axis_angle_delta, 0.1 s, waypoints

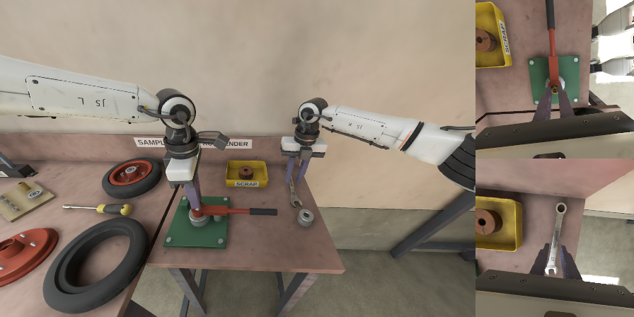R 547 -279 39, 0 0 -100, -23 -97 0, 29. L 454 60 95, 0 0 -100, -100 9 0, 16. Base. Camera 156 -13 453, 79 -12 -60, -15 -99 0

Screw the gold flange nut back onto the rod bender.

right position: 0.0 0.1 0.1
left position: -0.1 0.0 -0.3; rotation: -0.35 -0.71 -0.61 0.2; gripper: 0.0
base: 0.0 0.0 0.0
